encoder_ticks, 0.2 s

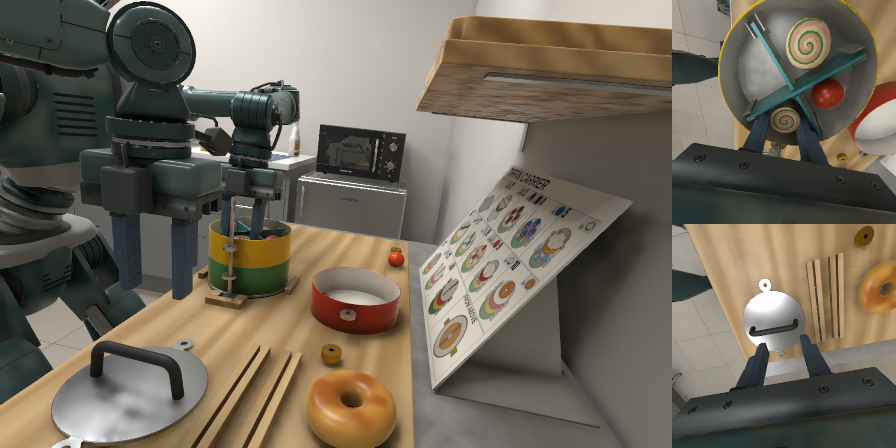R joints 115 61 -113 108 -79 85 -47, 434 -298 962, 1 1 -100, 100 1 1, 44. L joints 96 14 -96 98 96 -75 -7, 408 -44 925, 0 -16 -99, 100 0 0, 37. Torso joints 352. Base. Camera 650 -600 1127, -14 96 -26, 98 18 11
3354,2745,762,3275,1147,3016,1518,44,3140,2206,954,3160,3145,1190,1971,37,352,0,0,2048

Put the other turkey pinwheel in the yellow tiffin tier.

3354,2745,762,3274,1147,3016,1518,44,3134,2206,950,3161,3138,1194,1971,34,352,0,0,2048
